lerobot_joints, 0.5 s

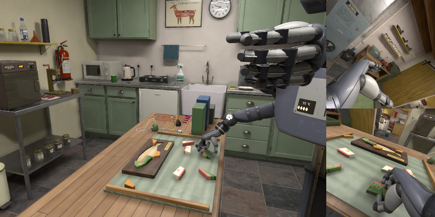R joints -66 -2 51 117 85 -36 -20, 89 -470 842, 30 26 -92, 70 -71 3, 20, tips 16 21 106, 17 68 108, 6 43 74, -10 40 66, -21 39 60. L joints 57 14 -32 128 -2 -95 129, 572 78 1370, 77 -63 -1, -63 -77 12, 96, tips 15 12 123, 21 -106 124, 4 -106 125, -13 -107 122, -28 -104 102. Torso joints 774. Base. Camera 826 288 1358, -51 -82 -26, -85 53 1
{"right_j1.pos": -66.4, "right_j2.pos": -2.3, "right_j3.pos": 51.3, "right_j4.pos": 117.0, "right_j5.pos": 85.3, "right_j6.pos": -35.9, "right_j7.pos": -19.8, "right_grip.pos": 21, "right_thumb_x.pos": 16.4, "right_thumb_y.pos": 20.6, "right_thumb_z.pos": 106.1, "right_index_x.pos": 17.1, "right_index_y.pos": 68.5, "right_index_z.pos": 107.7, "right_middle_x.pos": 6.2, "right_middle_y.pos": 43.4, "right_middle_z.pos": 74.5, "right_ring_x.pos": -9.9, "right_ring_y.pos": 40.5, "right_ring_z.pos": 66.4, "right_little_x.pos": -20.9, "right_little_y.pos": 39.3, "right_little_z.pos": 59.8, "left_j1.pos": 57.3, "left_j2.pos": 14.2, "left_j3.pos": -32.1, "left_j4.pos": 127.8, "left_j5.pos": -1.7, "left_j6.pos": -95.3, "left_j7.pos": 129.0, "left_grip.pos": 100, "left_thumb_x.pos": 15.0, "left_thumb_y.pos": 12.0, "left_thumb_z.pos": 123.1, "left_index_x.pos": 21.1, "left_index_y.pos": -105.6, "left_index_z.pos": 124.2, "left_middle_x.pos": 4.0, "left_middle_y.pos": -106.2, "left_middle_z.pos": 125.3, "left_ring_x.pos": -12.6, "left_ring_y.pos": -106.9, "left_ring_z.pos": 121.5, "left_little_x.pos": -28.2, "left_little_y.pos": -104.4, "left_little_z.pos": 102.2, "t1.pos": 773.8, "forward.pos": 0.0, "left.pos": 0.0, "turn_left.pos": 0.0}

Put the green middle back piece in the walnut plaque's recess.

{"right_j1.pos": -66.4, "right_j2.pos": -3.8, "right_j3.pos": 54.3, "right_j4.pos": 119.8, "right_j5.pos": 84.3, "right_j6.pos": -39.2, "right_j7.pos": -17.6, "right_grip.pos": 15, "right_thumb_x.pos": 16.4, "right_thumb_y.pos": 24.5, "right_thumb_z.pos": 105.7, "right_index_x.pos": 18.1, "right_index_y.pos": 65.0, "right_index_z.pos": 106.3, "right_middle_x.pos": 6.2, "right_middle_y.pos": 43.4, "right_middle_z.pos": 68.8, "right_ring_x.pos": -9.9, "right_ring_y.pos": 40.4, "right_ring_z.pos": 61.6, "right_little_x.pos": -20.6, "right_little_y.pos": 39.4, "right_little_z.pos": 55.3, "left_j1.pos": 57.3, "left_j2.pos": 14.2, "left_j3.pos": -32.0, "left_j4.pos": 127.8, "left_j5.pos": -1.7, "left_j6.pos": -95.3, "left_j7.pos": 129.0, "left_grip.pos": 100, "left_thumb_x.pos": 15.0, "left_thumb_y.pos": 12.0, "left_thumb_z.pos": 123.1, "left_index_x.pos": 21.1, "left_index_y.pos": -105.6, "left_index_z.pos": 124.2, "left_middle_x.pos": 4.0, "left_middle_y.pos": -106.2, "left_middle_z.pos": 125.3, "left_ring_x.pos": -12.6, "left_ring_y.pos": -106.9, "left_ring_z.pos": 121.5, "left_little_x.pos": -28.2, "left_little_y.pos": -104.4, "left_little_z.pos": 102.2, "t1.pos": 773.8, "forward.pos": 0.0, "left.pos": 0.0, "turn_left.pos": 0.0}
